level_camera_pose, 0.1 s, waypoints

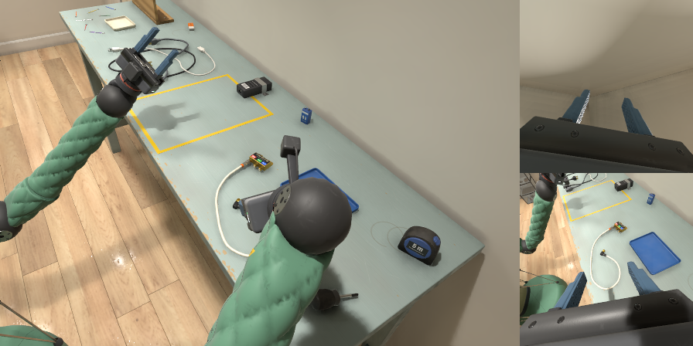R 32 458 415, -20 67 71, 94 -7 33, 74. L -216 378 840, 68 -72 12, -68 -56 47, 58. Camera 631, 3 69 72, 100 -4 0
R508615354480567571594493533074 L446595460568428512432444547058

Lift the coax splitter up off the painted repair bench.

R511623382469577555584495554064 L459598453582456537445460574046
